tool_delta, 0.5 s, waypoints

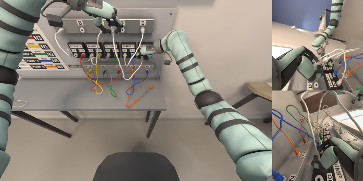R 32 291 484, -23 85 48, -97 -26 0, 3, tips 14 27 90, 15 48 91, 6 37 53. L -80 120 372, 15 87 47, -98 17 0, 4, tips 13 -27 90, 15 -49 93, 6 -38 53. Base. Head 0 43. Camera 1367, 0 77 64, 100 0 0

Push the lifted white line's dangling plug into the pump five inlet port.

R491500504500500500497t502513493i502489494m500500501 L500500500499499499496t500494497i501506496m500500499 B500500500
